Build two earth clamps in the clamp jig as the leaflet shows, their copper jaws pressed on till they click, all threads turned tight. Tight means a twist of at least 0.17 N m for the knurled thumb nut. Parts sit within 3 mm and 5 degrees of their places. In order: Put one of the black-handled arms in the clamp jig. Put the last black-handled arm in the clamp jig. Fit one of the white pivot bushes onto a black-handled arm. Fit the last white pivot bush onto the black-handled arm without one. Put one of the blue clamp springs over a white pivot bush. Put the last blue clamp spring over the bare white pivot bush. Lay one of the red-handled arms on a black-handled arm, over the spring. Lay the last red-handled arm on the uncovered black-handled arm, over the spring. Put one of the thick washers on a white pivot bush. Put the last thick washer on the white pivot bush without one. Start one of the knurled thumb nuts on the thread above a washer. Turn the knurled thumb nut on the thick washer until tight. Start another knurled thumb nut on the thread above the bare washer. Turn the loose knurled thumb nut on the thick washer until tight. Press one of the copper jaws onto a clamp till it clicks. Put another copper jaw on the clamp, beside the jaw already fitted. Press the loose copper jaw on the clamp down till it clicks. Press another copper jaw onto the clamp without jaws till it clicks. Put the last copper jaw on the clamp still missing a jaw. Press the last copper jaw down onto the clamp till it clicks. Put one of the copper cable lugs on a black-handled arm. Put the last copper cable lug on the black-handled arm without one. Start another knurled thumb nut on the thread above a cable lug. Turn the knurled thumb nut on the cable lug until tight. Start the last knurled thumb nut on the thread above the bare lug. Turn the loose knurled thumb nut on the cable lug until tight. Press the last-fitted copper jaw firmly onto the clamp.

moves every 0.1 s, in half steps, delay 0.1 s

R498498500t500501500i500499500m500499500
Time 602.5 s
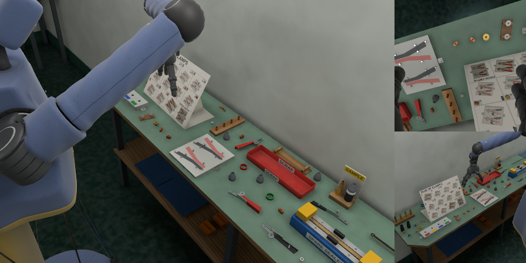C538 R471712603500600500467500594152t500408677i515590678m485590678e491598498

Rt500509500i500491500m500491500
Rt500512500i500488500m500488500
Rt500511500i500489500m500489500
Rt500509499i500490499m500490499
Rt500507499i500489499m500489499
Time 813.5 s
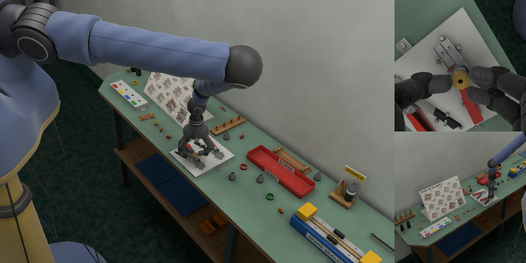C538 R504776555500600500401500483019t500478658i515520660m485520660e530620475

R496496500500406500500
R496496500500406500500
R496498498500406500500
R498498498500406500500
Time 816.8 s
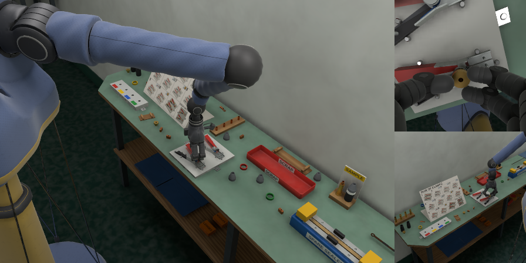C538 R503776555500600500508500400012t500481658i515518660m485513661e530620475

R498498498500594498500
R498498498500594498500
R498498500500594500500
R498498500500596500500
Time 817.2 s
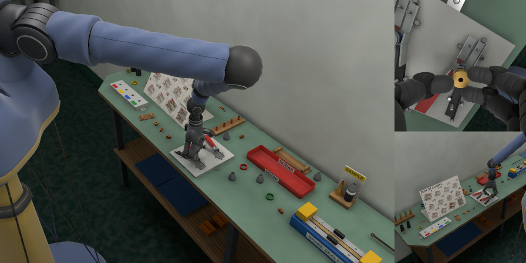C538 R503776555500600500440500420012t500481658i515518660m485513661e530621475

R498498498502596500500
R498498498502594500500
R498498498500594500500
R498498498500596500500
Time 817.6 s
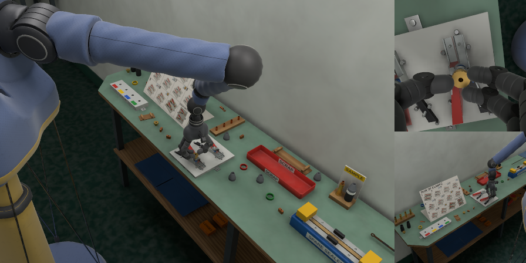C538 R503776555500600500404500472012t500481658i515517660m485513661e530620475

R496498498500596500500
R496498498500594500500
R496498498500594500500
R498498498500594500500
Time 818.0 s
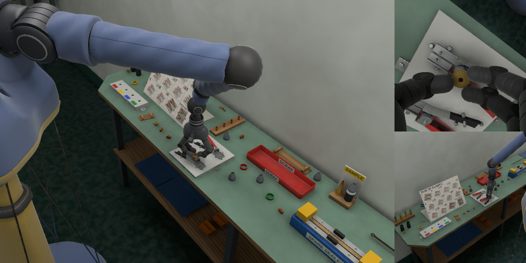C538 R503776555500600499414500551012t500480658i515517660m485513661e530621475

R496498498500594500500
R496498498500596500500
R496498498500594500500
R496498498500594498500
